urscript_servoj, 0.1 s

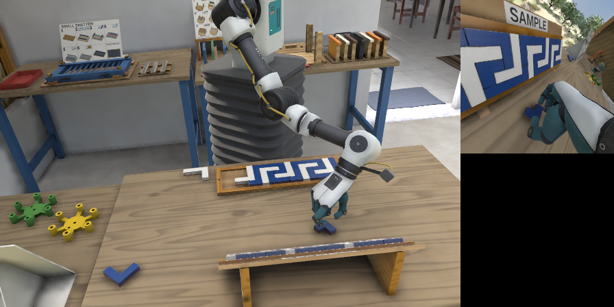R joints 36 12 48 -25 -96 108, 485 -447 854, 0 0 -100, -44 -90 0, 16, tips 17 25 106, 17 69 108, 6 43 74, -10 41 66, -21 39 59. Torso joints 423. Base. Camera 736 -1167 1536, -53 67 -52, 81 58 -8
servoj([0.6307, 0.2076, 0.8405, -0.4420, -1.6821, 1.8813])
rq_move(212)
set_thumb([0.017, 0.025, 0.106])
set_index([0.017, 0.069, 0.108])
set_middle([0.006, 0.043, 0.074])
set_ring([-0.010, 0.041, 0.066])
set_little([-0.021, 0.039, 0.059])
set_torso([0.423])
set_base([0.000, 0.000, 0.0000])

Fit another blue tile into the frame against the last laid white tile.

servoj([0.6363, 0.2030, 0.8043, -0.4481, -1.6583, 1.8999])
set_middle([0.006, 0.044, 0.073])
